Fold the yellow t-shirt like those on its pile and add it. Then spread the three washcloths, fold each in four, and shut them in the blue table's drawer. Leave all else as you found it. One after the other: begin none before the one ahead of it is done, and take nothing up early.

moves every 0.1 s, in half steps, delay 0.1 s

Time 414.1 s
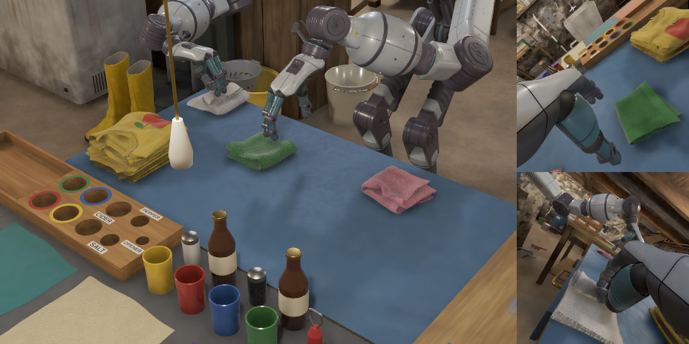C533 R465738722540585465564447444001t521551651i530573654m506572654e472715851 L512719641500600500571500570110t521507653i530377655m506377654e629710695

hold
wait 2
R498500502
R494498504
R494500506
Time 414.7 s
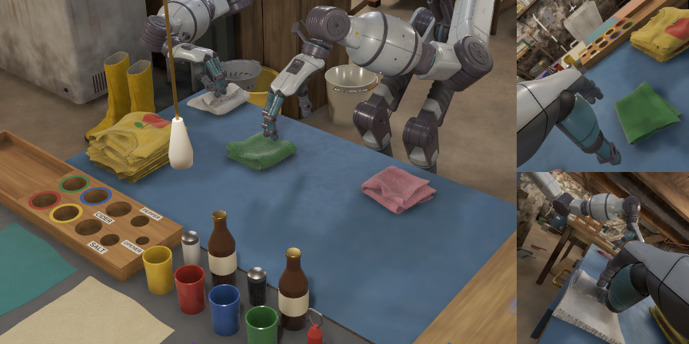C533 R465739722540585465564447444001t521551651i530573654m506572654e472716851 L512719641500600500571500570110t521507653i530377655m506377654e629710695

R494502504
Rt502513496i500489496m500495498
Rt501500500i500497499m500500499
Rt500490502i500503501m500504501
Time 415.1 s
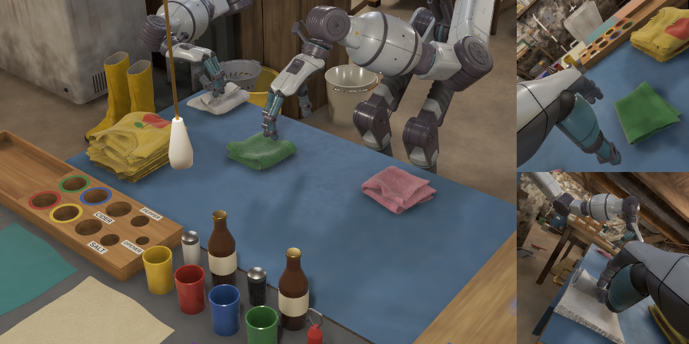C533 R463739723540585465564447444001t521550651i530573654m506572654e472716851 L512719641500600500571500570110t521507653i530377655m506377654e629710695

Rt500489502i500504501m500505501
Rt500489502i500505501
Rt500495501i500502500
R500498502t500497500i500503500m500503500
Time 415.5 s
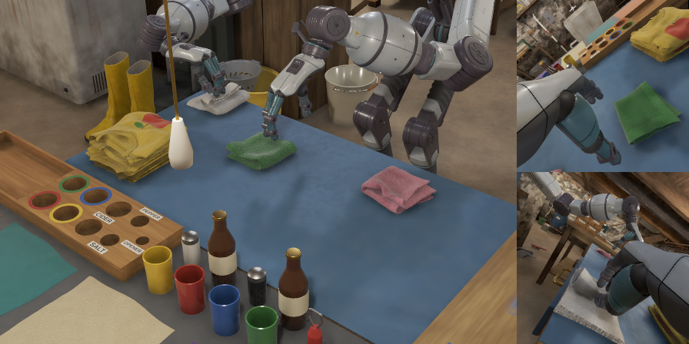C533 R463739723540585465564447444018t521539653i530577655m506577655e472716851 L512719641500600500571500570110t521507653i530377655m506377654e629710695

R500496502t500500499i500501500m500501500
R498492502t500497500i500504500m500504500
R498490502
R496486504e496490504
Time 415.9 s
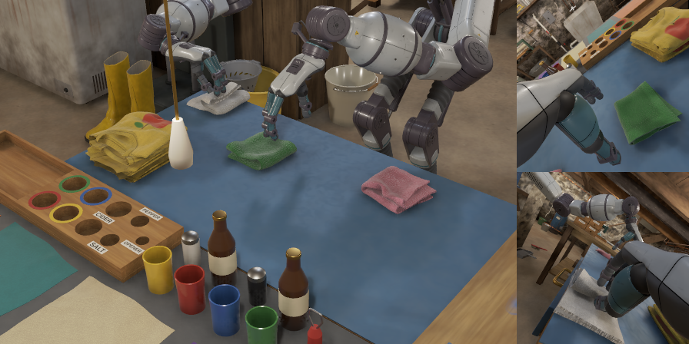C533 R463738723540585465564447444023t521537653i530580655m506580655e472715852 L512719641500600500571500570110t521507653i530377655m506377654e629710695

R496482504e494484502
R496472502508500508500
R502466498516500518500t500501500i500498500m500498500
R506462494522500522500t500504499
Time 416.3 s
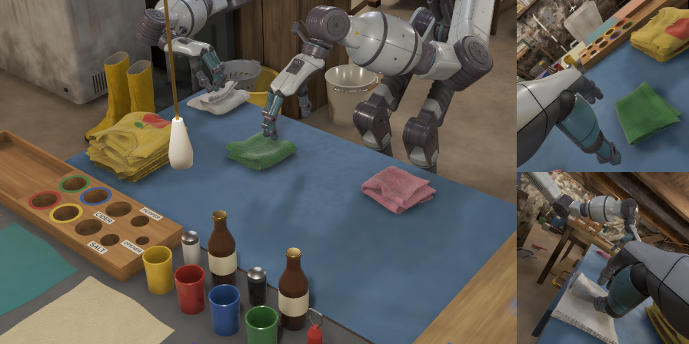C533 R462733724537587468566452442026t521535653i530581655m506581655e470709852 L512719641500600500571500570110t521507653i530377655m506377654e629710695

R512464490521500524500t501508498i500496499m500497499
R518470482521500524500t500503500i500498500m500497500
R525480477521500524500t500501500i500498500m500499500
R529490475522500522500t501507498i500494498m500497499e497456466
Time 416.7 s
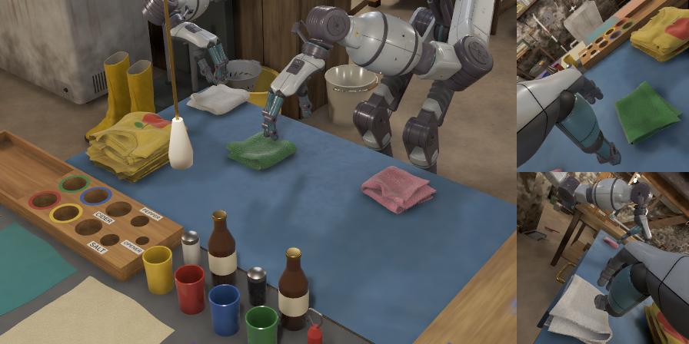C533 R465727722520597483573474437017t522540652i530578654m506578654e468699847 L512719641500600500571500570110t521507653i530377655m506377654e630710695

R527496477518500520500t500500501i500499500m500498500e499462468
R516498484510500512500t500499500m500499500
R506498494504500504500t500506498i500496499m500497499
Rt500499500i500501500m500499500
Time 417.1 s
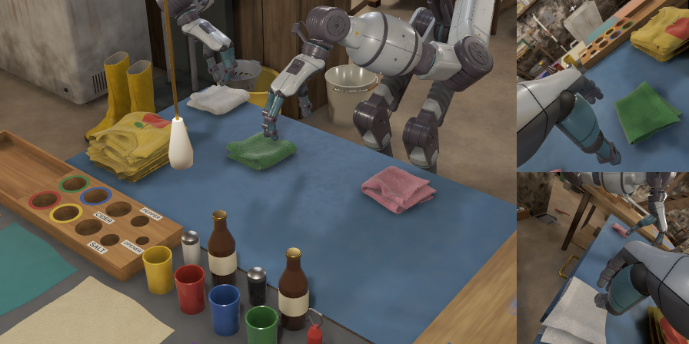C533 R469726718508599493575490435014t522541652i530576654m506576654e469694842 L512719641500600500571500570110t521507653i530377655m506377654e629710695

Rm500501500
Rt500505499i500497499m500498499
Rt502517495i500488497m500494498
Rt502522492i499485495m500492497
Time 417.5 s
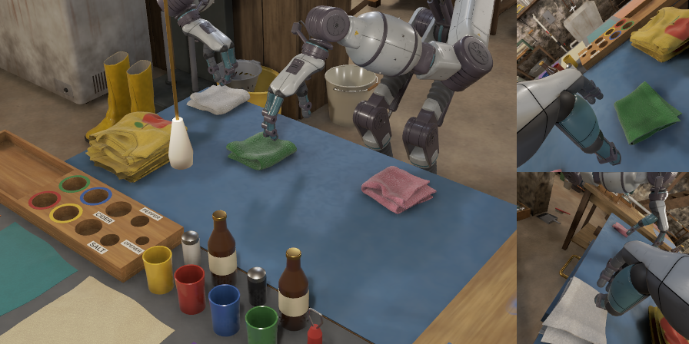C533 R469726718508599493575490435008t522546651i530573653m506574653e469694842 L512719641500600500571500570110t521507653i530377655m506377654e629710695

R502498502500502500500t499492503i500505502m500502502
R510498504498508500500i500507502
R522496506498514500500t499487504i500507502m500506502
R532494511498520500500i500503501
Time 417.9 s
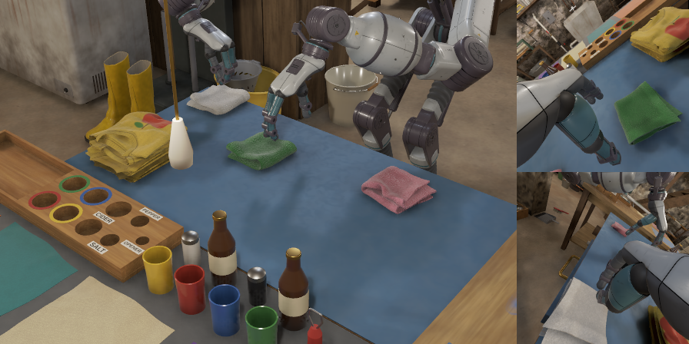C533 R470726719507599493573490433006t522546652i530573654m506573654e468694844 L512719641500600500571500570110t521507653i530377655m506377654e629710695

R536494513496524500500t500496500i500502501m500502500
R540496513496528502500
R542496513496530502500t500497500i500502500m500502500e491494558
R542496513494530500500m500502500e493494554
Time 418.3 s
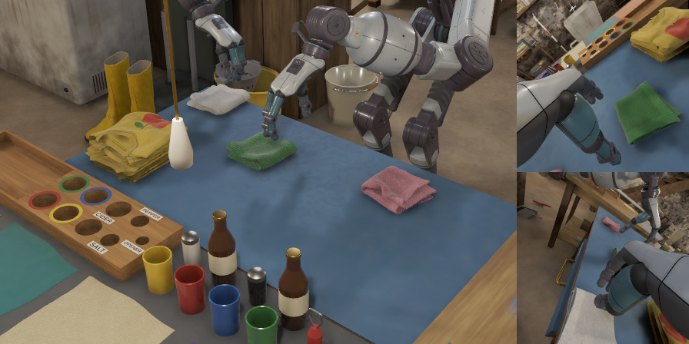C533 R478725722504599489558489419017t521539653i530577655m506576654e466694857 L512719641500600500571500570110t521507653i530377655m506377654e629710695

R540496511492528500500i500502500m500502500e495496550
R538500511490526502500e497502548
R538504511486526502500t500499500i500501500m500501500e497502550
R538506509484526502500
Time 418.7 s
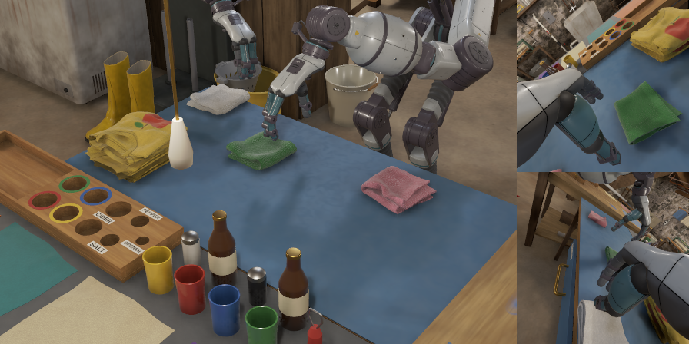C533 R487724724500599483540484410020t521538653i530578655m506578654e464694868 L512719641500600500571500570110t521507653i530377655m506377654e629710695

R538508511484524504500t500499500i500501500m500501500
R538510509484524504500
R536514509484524504500t500499500i500501500m500501500
R538516509484524504500m500501500
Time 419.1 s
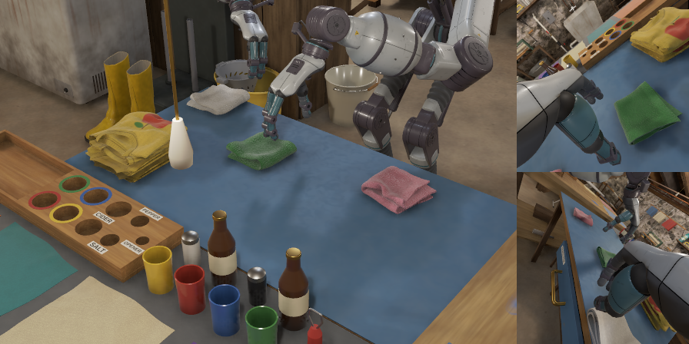C533 R494726726494596472523474406022t521537653i530579655m506579654e465696876 L512719641500600500571500570110t521507653i530377655m506377654e629710695

R536518509484524504500t501498500i500501500m500501500
R536518507482524504500
R536520505482526504500i500501500m500501500
R536522503484526504500
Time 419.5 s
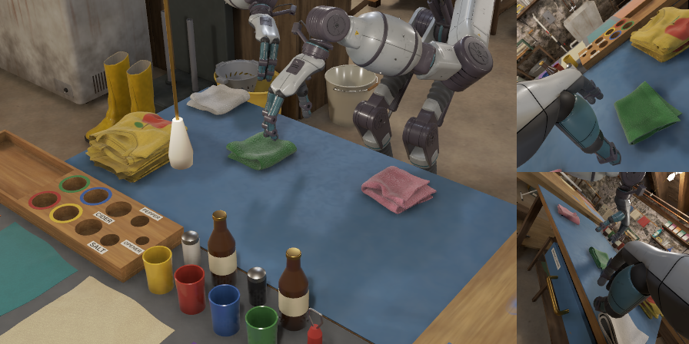C533 R501729727487592463509464407024t521535653i530580655m506580654e466703879 L512719641500600500571500570110t521507653i530377655m506377654e629710695

R534522503484526504500t500499500i500501500m500501500
R532524501484524506500m500501500
R532526501484524506500i500501500m500501500e524562479
R532526499486526506500t500499500
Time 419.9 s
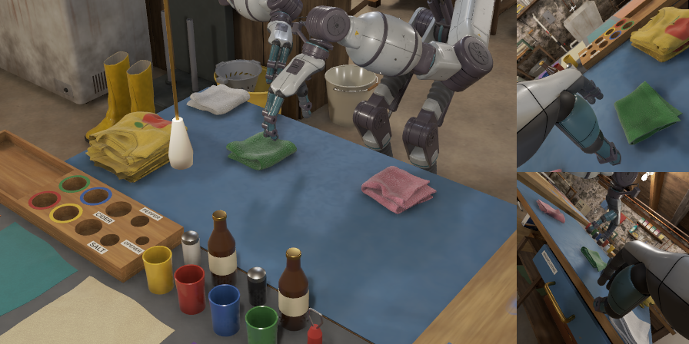C533 R509734727476586454491451413026t522534653i530581655m506582654e472720876 L512719641500600500571500570110t521507653i530377655m506377654e629710695

R534528497484524506500i500501500m500501500
R532532495480522506500
R534538495478520506500t500499500i500501500m500501500
R534546495478520508500
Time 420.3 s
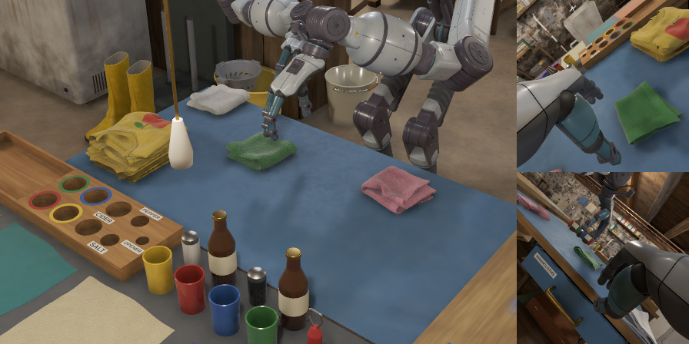C533 R515739727466578448478439424028t521534653i530582655m506583654e480736872 L512719641500600500571500570110t521507653i530377655m506377654e629710695

R536550493478520508500t500499500i500501500m500501500e554582483
R534554491478518508500
R532556491478518508500t500499500i500501500m500501500
R528558493478518508500
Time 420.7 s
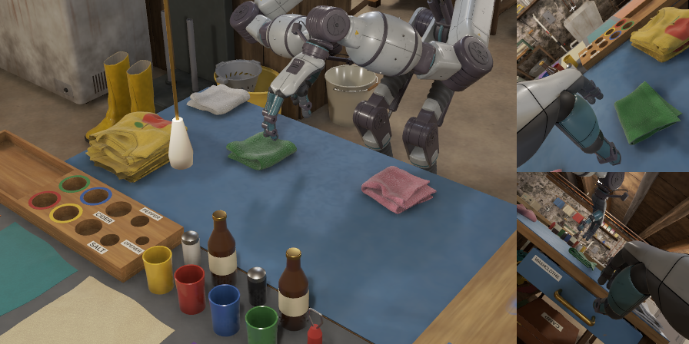C533 R522749725456567441470427439030t521533653i530583655m506583655e492753869 L512719641500600500571500570110t521507653i530377655m506377654e629710695

R522554492478518508500e560564489
R514548492478516506500e550550489
R508540492480512506500e540536493
R500530492484508506500
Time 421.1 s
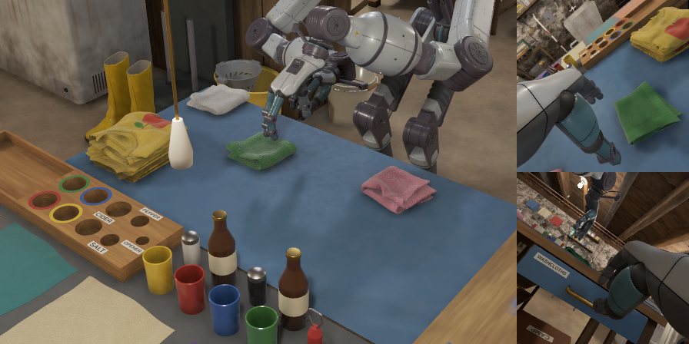C533 R526759724446555436466417456031t521532653i530584655m506584655e503765868 L512719641500600500571500570110t521507653i530377655m506377654e629710695

R498520492490504504500
R498510496496502500500
hold
R500500500500500500500
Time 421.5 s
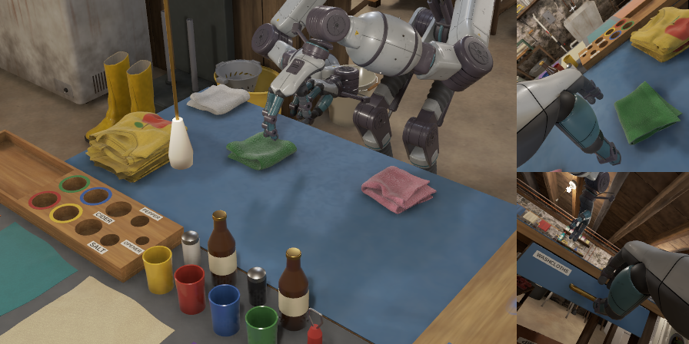C533 R526762722443550435466414463031t521532653i530584655m506584655e506767868 L512719641500600500571500570110t521507653i530377655m506377654e629710695

hold
hold
R494504492i500499500
R488508486502500502500t500505499i500496499m500498499
R484512482t500501500i500498500m500498500
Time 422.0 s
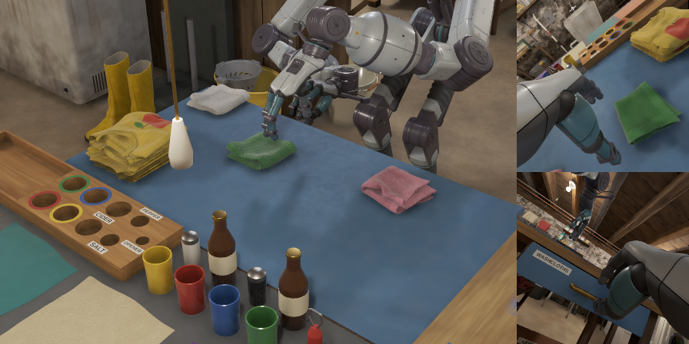C533 R525763721443550435467413462030t521533653i530583655m506584654e506767867 L512719641500600500571500570110t521507653i530377655m506377654e629710695

R484514480t500503500i500498500m500499500
R484514482t501508499i500495499m500498500e498498488
R486510486t500499500i500501500m500499500e496496490
R490506492t500498500i500502500e498496494
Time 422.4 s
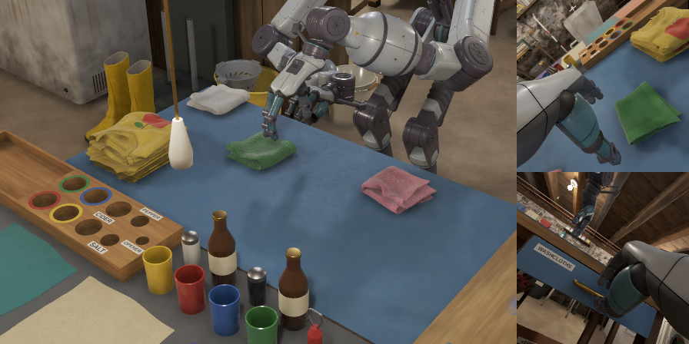C533 R522766717443550435467413462021t522539652i530579654m506581654e506766865 L512719641500600500571500570110t521507653i530377655m506377654e629710695

Re500498498
hold
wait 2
R498502496
R496506494498500498500
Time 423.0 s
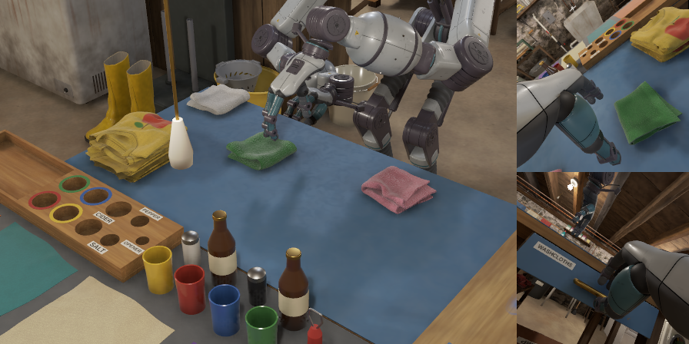C533 R521766716443550435467413462026t521535653i530582654m506581654e506766864 L512719641500600500571500570110t521507653i530377655m506377654e629710695

R494506492
R492506492
R492504492
R494506494
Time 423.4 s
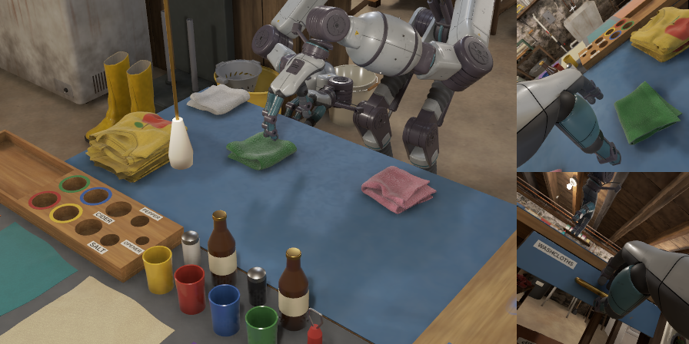C533 R520767714443550435467413463026t521535653i530582654m506581654e506766863 L512719641500600500571500570110t521507653i530377655m506377654e629710695

R494506494
R496504494
R498502496
hold
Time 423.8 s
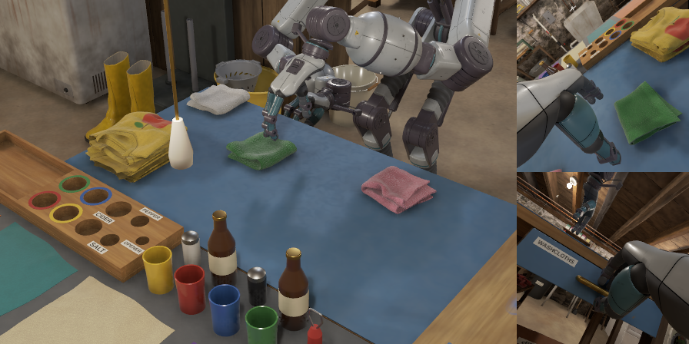C533 R519768713443550435467413463026t521535653i530582654m506581654e506766863 L512719641500600500571500570110t521507653i530377655m506377654e629710695

hold
Rt500499500
Rt500502500i500497500m500497500
Ri500499500m500499500
Rt501511498i500494499m500497499
Rt500501500i500498500m500499500
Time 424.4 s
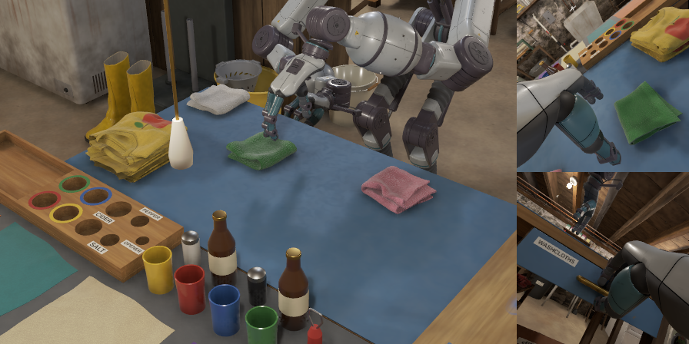C533 R519768713443550435467413463021t522538652i530580654m506580654e506766863 L512719641500600500571500570110t521507653i530377655m506377654e629710695

Rt500502500i500498500m500498500
Rt501509498i500493498m500495499
Rt500500501i500499500m500498500
Rt499497501i500502501m500501501
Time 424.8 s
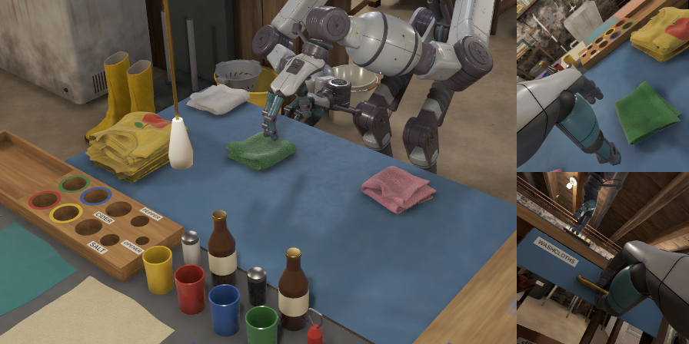C533 R519768713443550435467413463011t522544652i530574653m506576653e506766863 L512719641500600500571500570110t521507653i530377655m506377654e629710695

Rt500504499i500498500m500499500
Rt501517495i500488497m500494498
Rt502522492i500485495m501491497
Rt500497501i500502501m500501501
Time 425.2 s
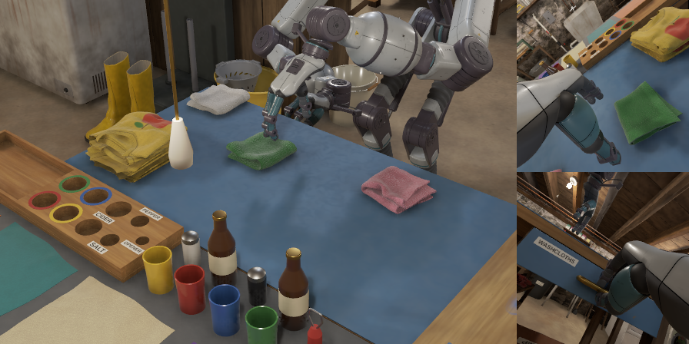C533 R519768713443550435467413463008t522545652i530573654m506574654e506766863 L512719641500600500571500570110t521507653i530377655m506377654e629710695

Rt500504499i500498499m500499500
Rt501511497i499493498m500497499
Rt502520493i499488495m500494497
Rt502521492i499487495
Rt502522492i500486495m500493497
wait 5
R502500504
R504500506
R508498508
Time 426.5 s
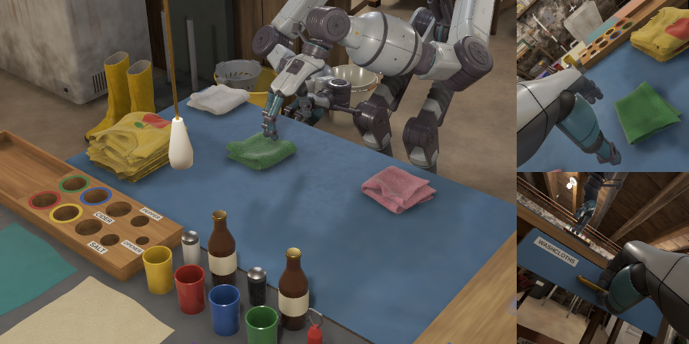C533 R519768713443550435467413463006t522546652i530572654m505573654e506766863 L512719641500600500571500570110t521507653i530377655m506377654e629710695

R512498512
R516498518
R520498522
R521498524
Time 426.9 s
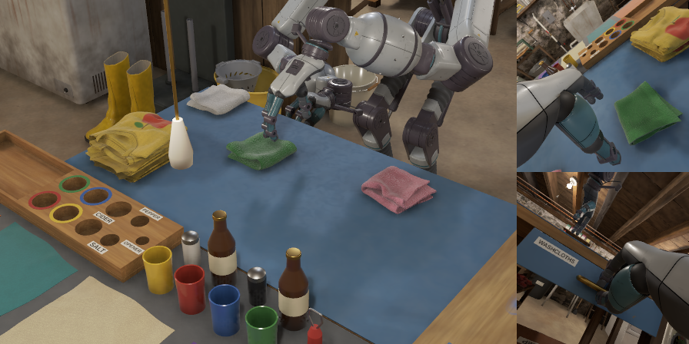C533 R520768715443550435467413463006t522547652i530573654m505574654e507767865 L512719641500600500571500570110t521507653i530377655m506377654e629710695

R523500527
R525500529
R527500531
R529500531
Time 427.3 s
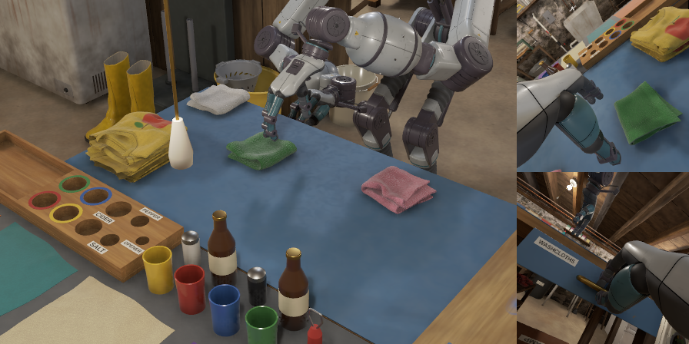C533 R524768720443550434467413463006t522547652i530573654m505574654e509769868 L512719641500600500571500570110t521507653i530377655m506377654e629710695

R529500531
R529500533
R529500533
R529500531
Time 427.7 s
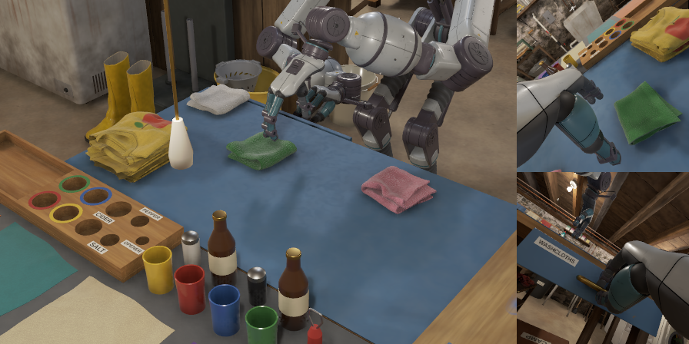C533 R529768725443550434467413463006t522547652i530573654m505574654e511771872 L512719641500600500571500570110t521507653i530377655m506377654e629710695

R529500531
R531500531
R531500533
R531500531
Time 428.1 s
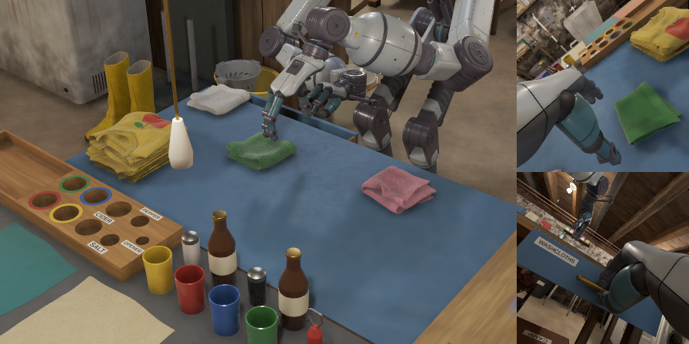C533 R534768731443550435467413463006t522547652i530573654m505574654e513772876 L512719641500600500571500570110t521507653i530377655m506377654e629710695

R529500531
R531500531
R529500531
R527500527
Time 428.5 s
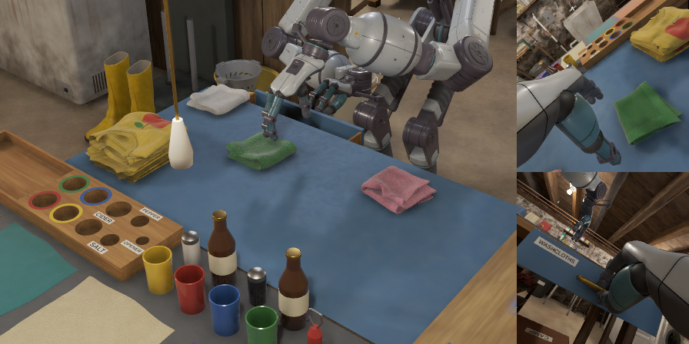C533 R539768737443550435466413463006t522547652i530573654m505574654e516774880 L512719641500600500571500570110t521507653i530377655m506377654e629710695

R524500523
R520500518
R516500514
R512500510
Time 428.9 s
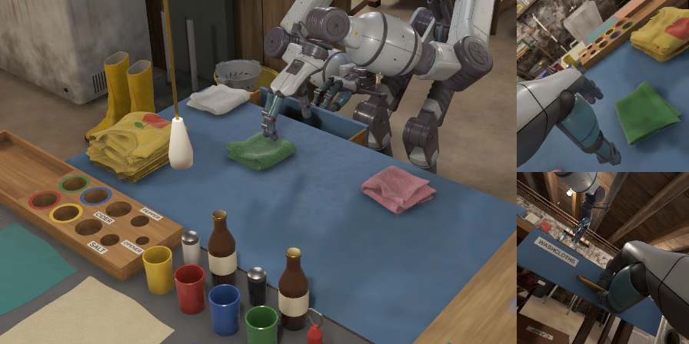C533 R542768740443550435466413463006t522547652i530573654m505574654e517775882 L512719641500600500571500570110t521507653i530377655m506377654e629710695

hold
hold
hold
R508500506
R512500510
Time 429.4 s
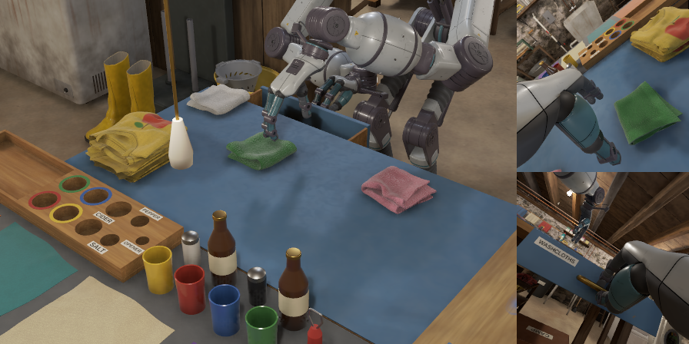C533 R543768741443550435467413463006t522547652i530573654m505574654e517775882 L512719641500600500571500570110t521507653i530377655m506377654e629710695

R516500512
R516500514
R516500514
R516500512
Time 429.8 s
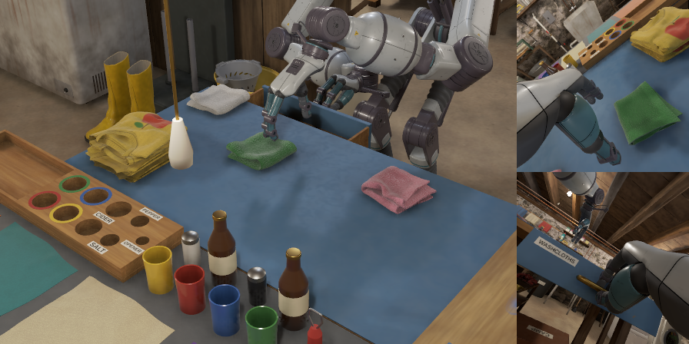C533 R544768743443550435466413463006t522547652i530573654m505574654e518775884 L512719641500600500571500570110t521507653i530377655m506377654e629710695

R514500512
R516500512
R516500514
R516500514
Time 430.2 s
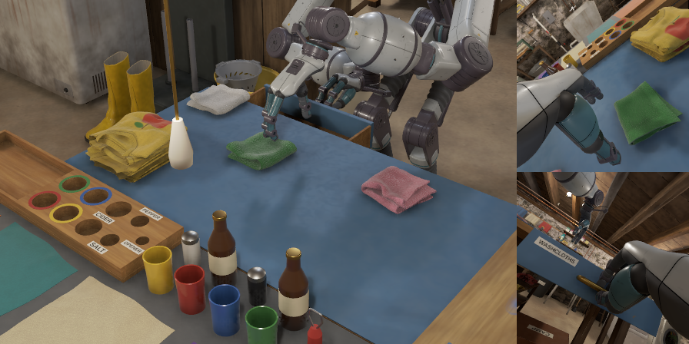C533 R546768745443550435466413463006t522547652i530573654m505574654e519776885 L512719641500600500571500570110t521507653i530377655m506377654e629710695

R516500514
R516500512
R516500512
R516500514
